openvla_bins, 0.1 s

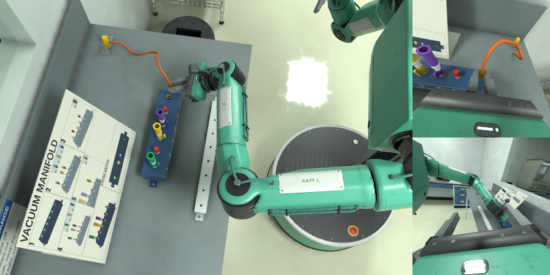R 261 -393 1098, -43 86 -25, -86 -48 -17, 110. L -104 -161 1250, -83 7 55, 16 -92 36, 14. Base. Camera 1217, 0 -36 -93

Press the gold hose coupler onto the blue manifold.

128 128 128 128 128 128 255 125 130 128 130 125 128 0 128 128 128
